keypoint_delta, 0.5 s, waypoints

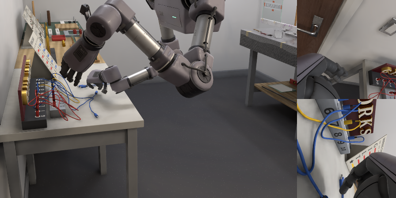R -275 609 1889, 0 69 73, -94 -26 24, 10, tips 15 29 125, 22 64 126, 5 44 74, -11 41 65, -27 38 59. L -210 280 1135, -1 46 89, 78 -55 29, 96, tips 15 12 123, 26 -105 124, 5 -106 125, -16 -106 122, -40 -102 103. Base. Camera 648, 0 34 94, 100 0 0

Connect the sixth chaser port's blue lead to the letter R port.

R500516501501501501501501501t500500500i500500500m500500500r500500499l500500500 L500500500m500500500 B500500500
